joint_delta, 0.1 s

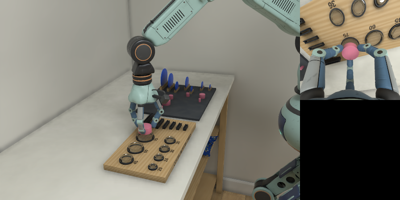R joints -33 42 81 -6 50 -4, 475 317 66, 0 0 -100, 76 65 0, 41, tips 0 -28 147, 26 15 146, -25 14 147. Torso joints 256. Base. Camera 122 1093 504, 36 -85 -38, -93 -38 -4

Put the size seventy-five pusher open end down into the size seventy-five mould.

R502509500499491500485t500504499i496497498m504497498
